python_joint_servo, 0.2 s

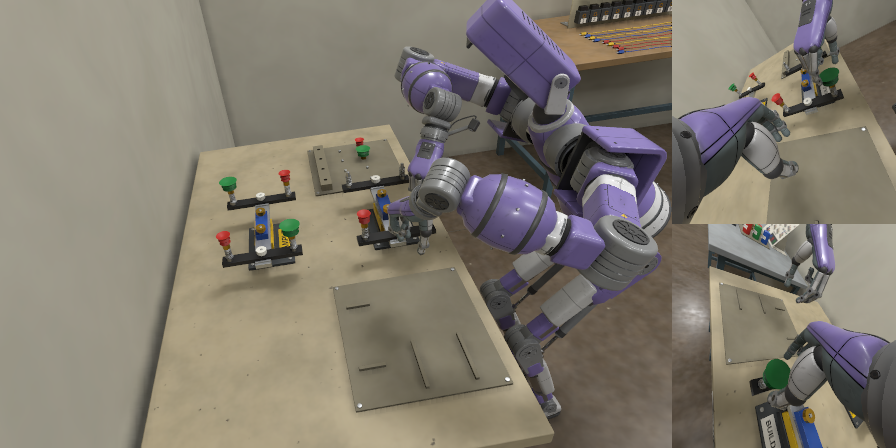R joints 143 30 -90 123 83 -63 50, 416 57 162, 0 0 -100, 64 77 0, 39, tips 15 10 124, 14 84 125, 7 44 74, -10 40 66. L joints 135 65 -81 94 118 -80 -35, 506 247 196, 0 0 -100, -38 93 0, 42, tips 15 -18 124, 24 -75 126, 6 -75 125, -10 -40 66. Torso joints 344. Base. Camera 706 982 825, -5 -80 -60, -99 13 -9
right.servo_j([2.488, 0.518, -1.562, 2.144, 1.450, -1.104, 0.872])
right.gripper.move(0.039)
right.move_thumb(0.015, 0.010, 0.124)
right.move_index(0.014, 0.084, 0.125)
right.move_middle(0.007, 0.044, 0.074)
right.move_ring(-0.010, 0.040, 0.066)
left.servo_j([2.351, 1.132, -1.411, 1.645, 2.067, -1.390, -0.611])
left.gripper.move(0.042)
left.move_thumb(0.015, -0.018, 0.124)
left.move_index(0.024, -0.075, 0.126)
left.move_middle(0.006, -0.075, 0.125)
left.move_ring(-0.010, -0.040, 0.066)
torso.move(0.344)
base.move(0.000, 0.000, 0.000)

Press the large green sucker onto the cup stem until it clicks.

right.servo_j([2.504, 0.575, -1.540, 2.209, 1.479, -1.122, 0.878])
right.move_middle(0.007, 0.044, 0.073)
right.move_ring(-0.010, 0.040, 0.065)
left.move_thumb(0.015, -0.019, 0.124)
